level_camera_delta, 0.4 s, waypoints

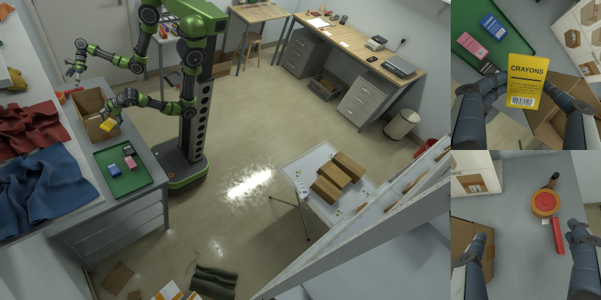R -825 1142 1365, -47 82 -34, -59 0 81, 126, tips 0 -75 145, 12 74 146, -12 74 147. L -479 1092 984, -30 93 -20, -94 -25 24, 50, tips 0 33 145, 12 -34 146, -12 -35 147. Base. Camera 1333, 13 77 62, 99 -16 0

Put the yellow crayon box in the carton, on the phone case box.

R500500500500500500500t500499500i500499500m500500500 L386469642496551498486t500483496i500516497m500515498 B500500500
